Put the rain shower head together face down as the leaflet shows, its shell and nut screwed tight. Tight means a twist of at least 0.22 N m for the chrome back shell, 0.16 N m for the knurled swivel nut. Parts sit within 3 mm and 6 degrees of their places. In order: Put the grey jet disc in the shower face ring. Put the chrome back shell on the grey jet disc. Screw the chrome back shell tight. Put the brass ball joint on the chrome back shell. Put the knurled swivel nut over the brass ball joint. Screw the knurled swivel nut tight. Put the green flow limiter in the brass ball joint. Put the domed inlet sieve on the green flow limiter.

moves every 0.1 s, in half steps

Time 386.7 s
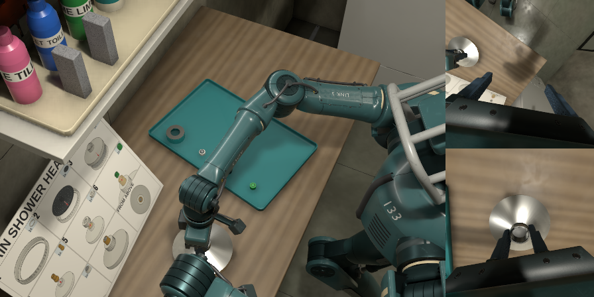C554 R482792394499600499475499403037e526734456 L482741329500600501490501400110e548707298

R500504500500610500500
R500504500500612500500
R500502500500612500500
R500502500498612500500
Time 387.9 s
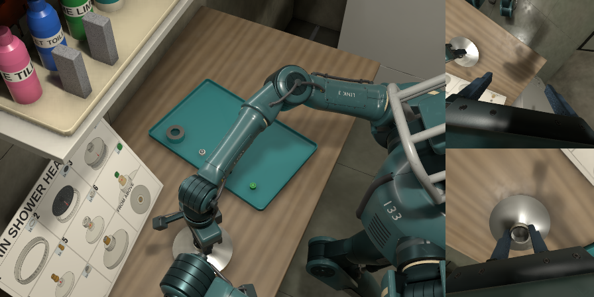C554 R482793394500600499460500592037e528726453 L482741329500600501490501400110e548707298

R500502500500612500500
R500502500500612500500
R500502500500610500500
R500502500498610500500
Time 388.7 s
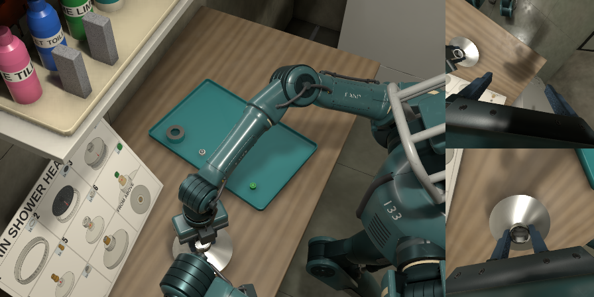C554 R482793394499600500594501533037e531720449 L482741329500600501490501400110e548707298

R500498498498530500510e497504507
R500496498
R498498500500502502500
hold
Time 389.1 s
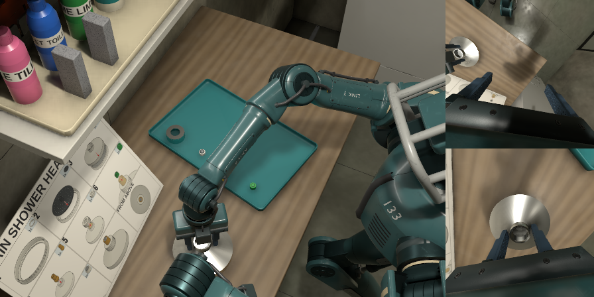C554 R482792394499600499598501520047e531721450 L482741329500600501490501400110e548707298

R500500500500494500500
R500500502500468500500
R500500502500440500500
R500500500500416500500
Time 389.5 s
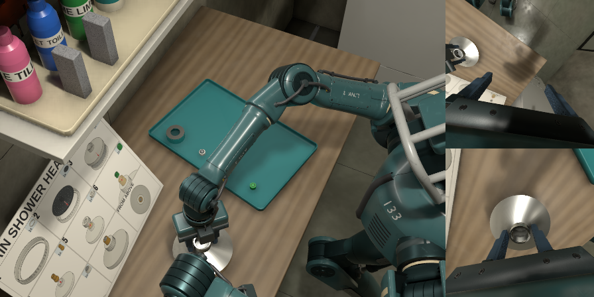C554 R482792394499600499591501541047e530722451 L482741329500600501490501400110e548707298

R500500498502402500500
R500500500502398500500
R500500500500398500500
R500502500500398500500
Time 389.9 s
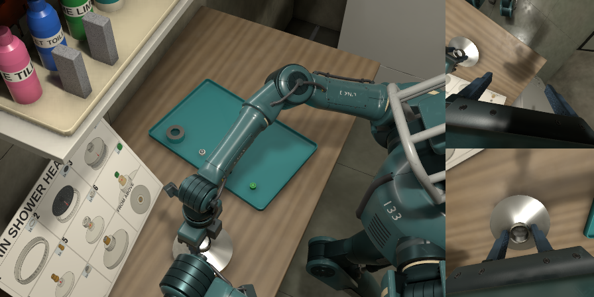C554 R482792394499600499548501588047e528725453 L482741329500600501490501400110e548707298

R500502500500396500500
R500500500500396500500
R500500500500398502500
R500500500500398502500
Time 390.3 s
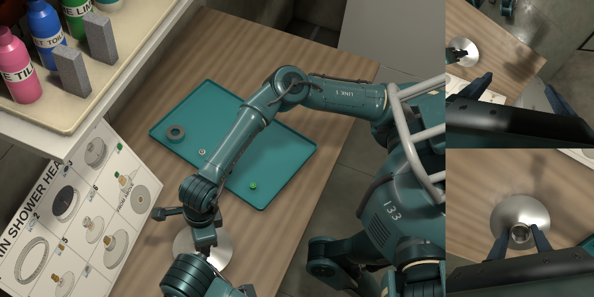C554 R482792394499600499464501593047e527729455 L482741329500600501490501400110e548707298

R500500500502396500500
R500500500502396500500
R502502500500396500500e496508503
R500500500500398500500
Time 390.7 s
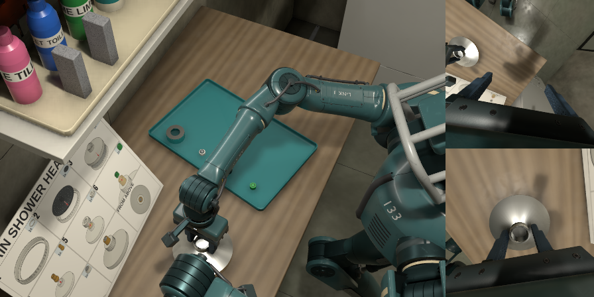C554 R482792394499600499414500551047e526732456 L482741329500600501490501400110e548707298

R500500500500398500500
R500500500500396500500
R500500500502396500500
R500500500502398500500
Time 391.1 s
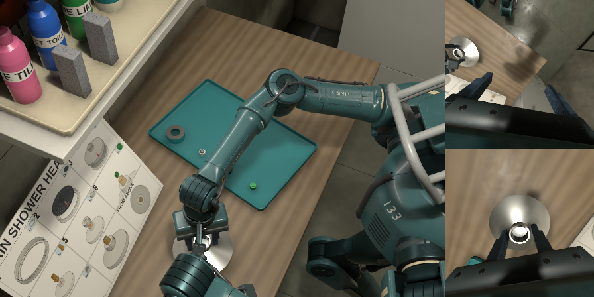C554 R482792394499600499403499477047e526734456 L482741329500600501490501400110e548707298

R500500498500398500500
R500502500500396500500
R500500500500396500500
R500500500502396500500
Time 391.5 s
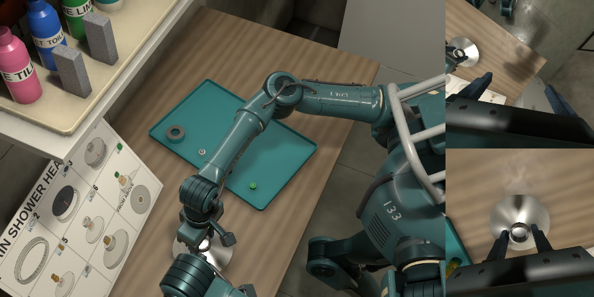C554 R482792394499600499446499416047e525737457 L482741329500600501490501400110e548707298

R500500500502400500500
R500502500500416500500
R500500500500438500500
R500500500500466500500e502494500
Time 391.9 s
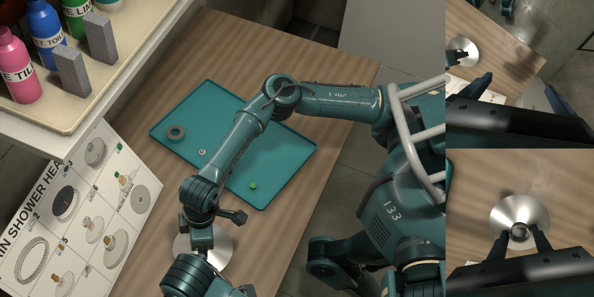C554 R482792394499600499510499401047e525738457 L482741329500600501490501400110e548707298

hold
hold
R500500500500500500460
R500500500500500500460
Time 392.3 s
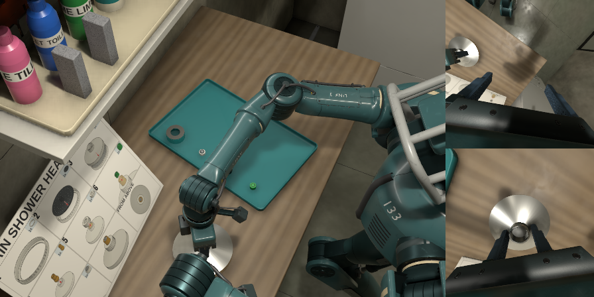C554 R482792394499600499520499402041e525737457 L482741329500600501490501400110e548707298

R500500500500500500460
hold
hold
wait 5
R500502500500518500500
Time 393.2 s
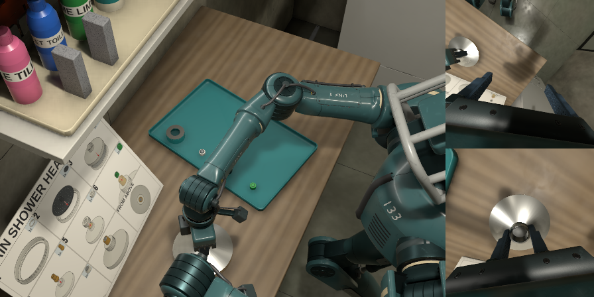C554 R482792394499600499519499402037e525737457 L482741329500600501490501400110e548707298

R500506500500538500500
R500506500500568500500
R500506500500596500500
R500506502500608500500
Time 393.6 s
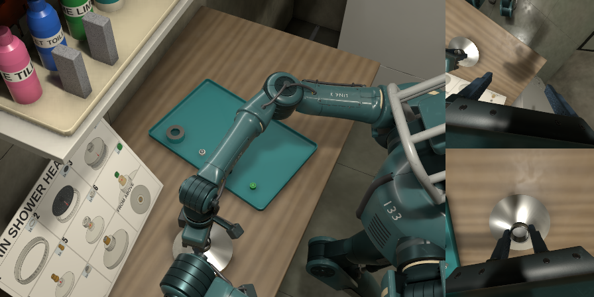C554 R482792394499600500463499407037e525737456 L482741329500600501490501400110e548707298

R500506502498610500500
R500506502498612500500
R500506502498612500500
R500506500498612500500
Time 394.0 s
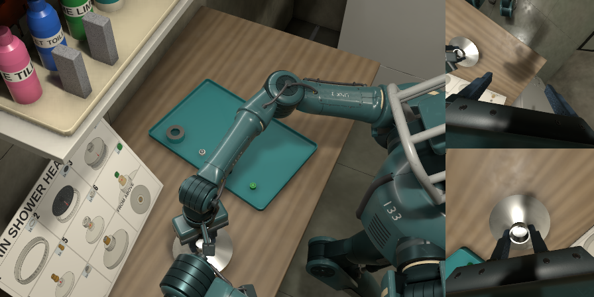C554 R482792394499600500411499454037e525735456 L482741329500600501490501400110e548707298

R502506500498610500500e504484499
R502506500498610500500
R502506500498612500500
R502506500500612502500
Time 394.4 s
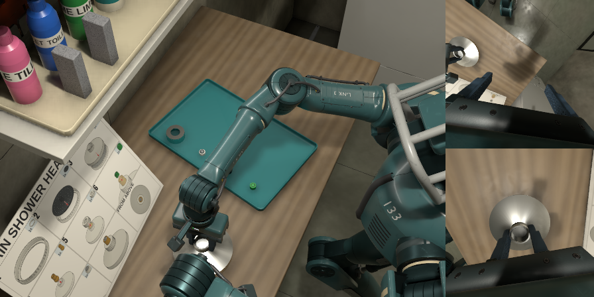C554 R482793394499600499410500544037e526732455 L482741329500600501490501400110e548707298

R502506500500612500500
R502506500500610500500
R502506500500610500500
R502504500500610500500
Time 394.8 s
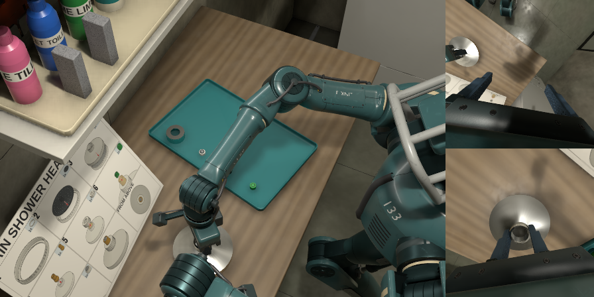C554 R482793394499600499471500596037e527729455 L482741329500600501490501400110e548707298

R502504498500612500500
R502504498498612500500e507480491
R502504498498610500500
R500504498498610500500
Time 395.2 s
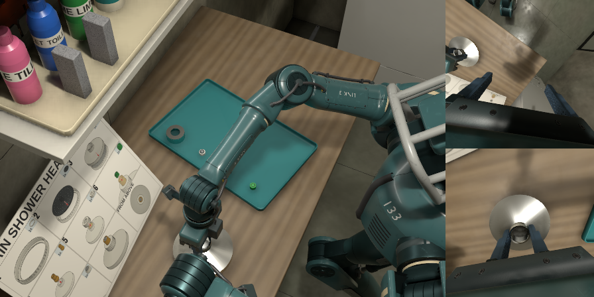C554 R482793394499600500551501586037e528726453 L482741329500600501490501400110e548707298

R500504498498610500500
R500504498498610500500
R500504498498604500500
R500502498498570500500
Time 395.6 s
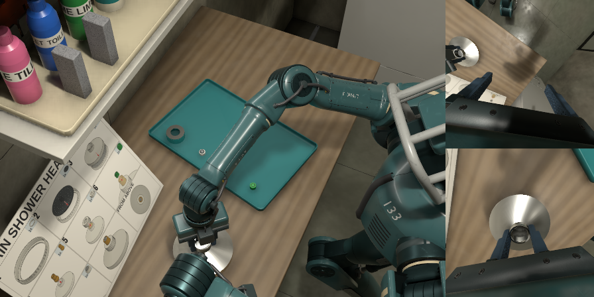C554 R482793394500600500594500533037e530723451 L482741329500600501490501400110e548707298

R500498498498530500510
R500498498498508502500
R500498500500502502500
hold
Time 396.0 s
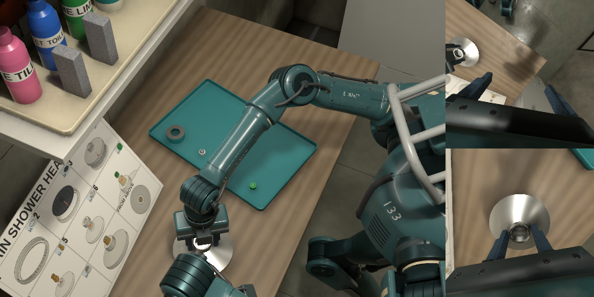C554 R482793394499600500598501520047e530722450 L482741329500600501490501400110e548707298

R500500500500494500500
R500500500500468500500
R500500500500440500500
R500502500500416500500
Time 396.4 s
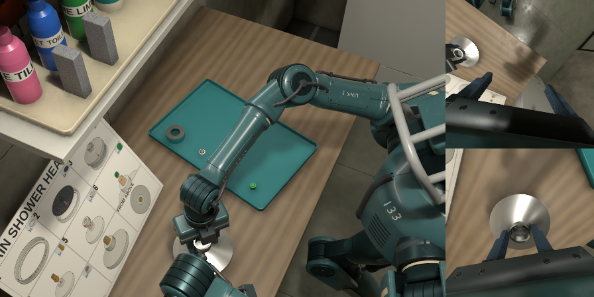C554 R482792394499600499591501541047e530723451 L482741329500600501490501400110e548707298

R500502500500402500500
R498500500500398500500
R500500500502398500500
R500502500502398500500e497510505
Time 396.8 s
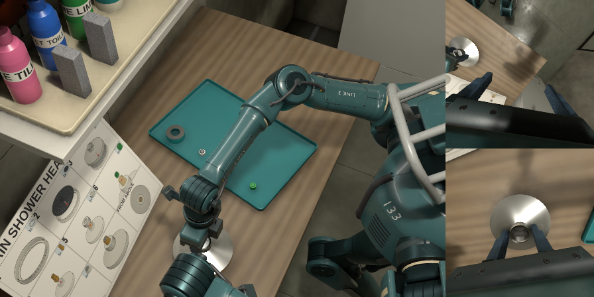C554 R482793394499600499530501595047e528726453 L482741329500600501490501400110e548707298

R500500500500396500500
R500500500500396500500
R500502500500398500500
R500500500500398500500
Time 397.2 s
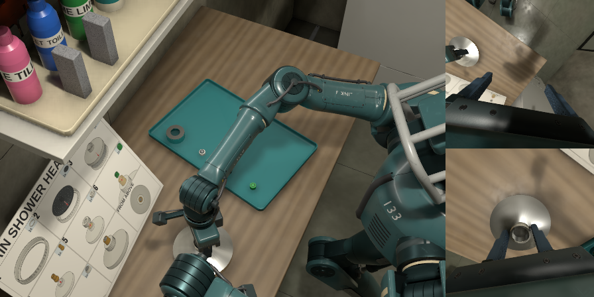C554 R482793394500600499456501590047e527729454 L482741329500600501490501400110e548707298

R500500500500396500500
R500500500500396502500
R500502500502398502500
R500500500502398500500
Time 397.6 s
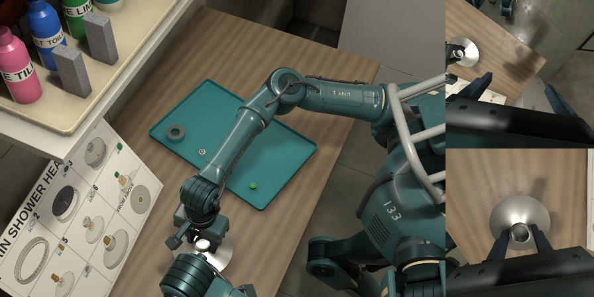C554 R482793394499600500406499534047e526732456 L482741329500600501490501400110e548707298

R500500500500396500500
R500500500500396500500
R500500500502396500500e498508498
R500500500502398500500
